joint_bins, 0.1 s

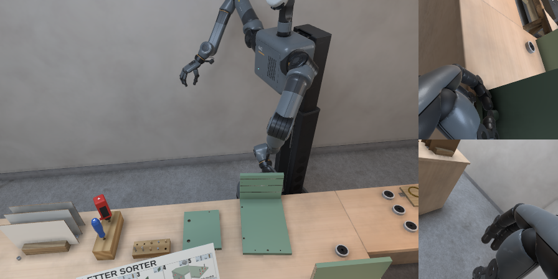R joints 8 133 -50 139 -12 -17 130, 437 -339 298, 13 1 -99, 99 0 13, 37, tips 17 20 124, 26 73 125, 6 73 125, -15 73 121. L joints 53 45 -133 107 39 -98 -55, 294 395 35, 65 73 -22, 71 -48 52, 2, tips 18 -31 108, 25 -55 109, 6 -45 63, -14 -42 56. Torso joints 754. Base. Camera 827 1133 1084, -24 -74 -63, -93 36 -6

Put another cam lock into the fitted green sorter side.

128 128 128 128 128 128 128 98 128 128 128 128 128 128 128 128 128 128 128 128 128 128 128 128 128 128 128 0 128 128 128 128 128 128 128 128 128 128 128 128 128 128 128 128
